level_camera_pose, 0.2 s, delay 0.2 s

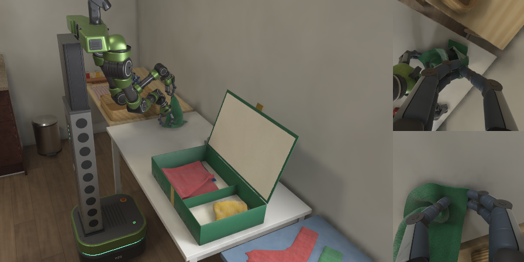R -173 1158 2268, 1 100 1, -100 1 -4, 32, tips 0 -25 146, 12 24 146, -12 24 146. L -143 982 2413, 13 99 7, 63 -13 76, 0, tips 0 10 144, 12 -3 147, -12 -3 146. Base. Camera 1185, 2 47 88, 100 -5 0
R457790817501600501400501496032t500500500i500500500m500500500 L464746853513599507563487576000t500500500i500500500m500500500 B500500500

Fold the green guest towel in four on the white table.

R457791817501600501400501496032 Lt500472483i500525486m500522487
